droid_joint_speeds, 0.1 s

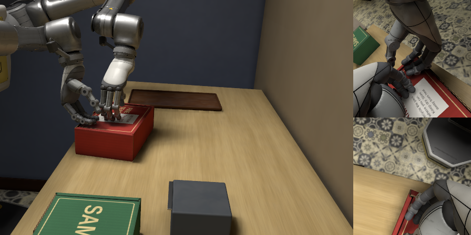R joints 91 49 -79 134 77 -93 -69, 560 -103 112, 83 -16 -53, -54 0 -84, 23, tips 15 32 134, 25 70 135, 6 73 136, -11 70 131. L joints 107 45 -95 107 114 -49 -14, 576 -1 101, 0 23 -97, -1 97 23, 64, tips 12 -13 134, 25 -94 135, 6 -92 135, -11 -89 131. Torso joints 550. Base. Camera 1029 -963 473, -25 90 -35, 96 29 6

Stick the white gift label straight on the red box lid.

[0.14, 0.37, 0.20, 0.02, 0.30, 0.00, -0.33, 0.65, 0.000, 0.000, 0.000, 0.000, 0.000, 0.000, 0.000, 0.000, 0.000, 0.000, 0.000, 0.000, 0.16, 0.34, 0.18, 0.09, 0.29, -0.29, -0.17, 0.37, 0.001, 0.010, 0.000, -0.003, 0.011, 0.001, 0.000, 0.000, 0.000, 0.000, -0.009, 0.000, 0.000, 0.000, 0.000, 0.00]
